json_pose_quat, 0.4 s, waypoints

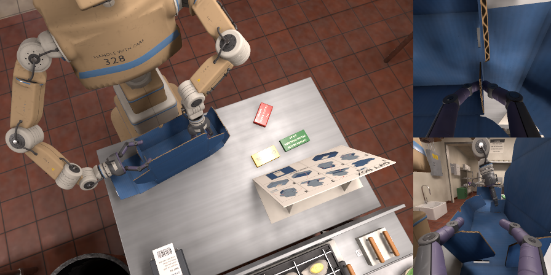R 374 -125 908, 0 100 -8, 100 0 0, 66, tips 0 -42 146, 0 40 146. L 444 106 872, 35 0 -94, -1 100 0, 0, tips 0 6 145, 0 -7 146. Base. Camera 777 -81 2081, -27 16 -95, 48 88 1
{"right": {"position": [0.374, -0.125, 0.908], "rotation": [0.479, -0.520, -0.520, -0.479], "gripper": 0.066, "thumb": [0.000, -0.042, 0.146], "index": [0.000, 0.040, 0.146]}, "left": {"position": [0.444, 0.106, 0.872], "rotation": [0.178, -0.005, 0.984, 0.000], "gripper": 0.000, "thumb": [0.000, 0.006, 0.145], "index": [0.000, -0.007, 0.146]}, "base": [0.000, 0.000, 0.000]}

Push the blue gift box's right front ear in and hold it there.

{"right": {"position": [0.416, -0.125, 0.901], "rotation": [0.477, -0.521, -0.522, -0.478], "gripper": 0.065, "thumb": [0.000, -0.040, 0.146], "index": [0.000, 0.041, 0.146]}, "left": {"position": [0.441, 0.106, 0.865], "rotation": [0.171, -0.003, 0.985, 0.001], "thumb": [0.000, -0.013, 0.134], "index": [0.000, 0.021, 0.129]}}
